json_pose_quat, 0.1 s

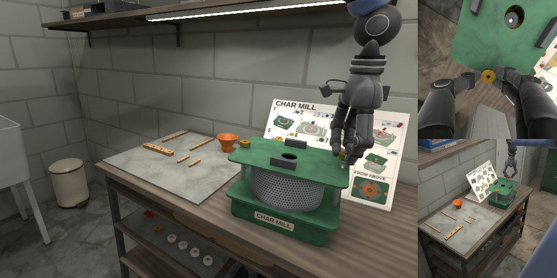R 920 -592 220, 1 -1 -100, 77 64 0, 22, tips 0 -24 176, 15 20 178, -15 21 177. Base. Camera 351 -758 433, 61 71 -35, 76 -65 1
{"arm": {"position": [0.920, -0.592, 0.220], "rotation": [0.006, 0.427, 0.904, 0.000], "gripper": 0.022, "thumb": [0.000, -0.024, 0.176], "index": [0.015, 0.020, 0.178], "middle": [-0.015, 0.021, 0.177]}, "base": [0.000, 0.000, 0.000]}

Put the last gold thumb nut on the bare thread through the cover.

{"arm": {"position": [0.921, -0.591, 0.218], "rotation": [0.001, 0.427, 0.904, 0.003], "gripper": 0.007, "thumb": [0.000, -0.015, 0.173], "index": [0.015, 0.014, 0.176], "middle": [-0.015, 0.015, 0.175]}, "base": [0.000, 0.000, 0.001]}
